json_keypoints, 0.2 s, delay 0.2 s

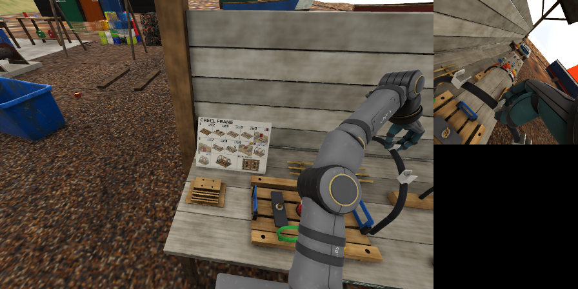R 497 -308 462, 0 0 -100, 1 -100 0, 13, tips 13 27 104, 20 52 105, 6 52 105. Base. Camera 24 169 815, 75 10 -65, 13 -99 0
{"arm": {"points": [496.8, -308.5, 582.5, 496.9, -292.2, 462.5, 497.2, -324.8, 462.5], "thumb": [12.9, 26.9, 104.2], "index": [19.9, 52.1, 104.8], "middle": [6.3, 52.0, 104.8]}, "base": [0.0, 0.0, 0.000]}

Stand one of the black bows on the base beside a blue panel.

{"arm": {"points": [499.5, -184.9, 575.1, 499.4, -174.5, 455.1, 499.6, -195.0, 455.1], "thumb": [15.5, 48.1, 96.0], "index": [18.3, 42.3, 101.2], "middle": [5.1, 41.4, 100.1]}, "base": [0.0, -0.1, 0.000]}
